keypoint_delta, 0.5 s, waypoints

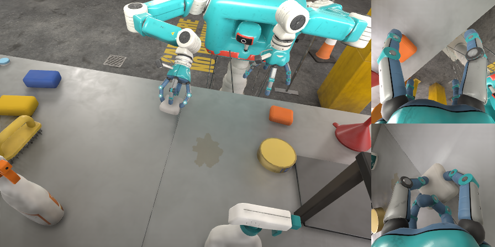R -17 542 567, -23 67 -70, 21 74 64, 0, tips 0 -20 123, 33 0 124, 0 -17 79, -33 0 124. L 307 475 630, 0 100 0, -98 0 19, 126, tips 0 73 123, 73 0 123, 0 -73 123, -73 0 123. Camera 595, 4 76 65, 100 -5 0

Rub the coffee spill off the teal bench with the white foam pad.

R498531514492498501495504507t500500500i497500499m500500501r503500499 L500500500
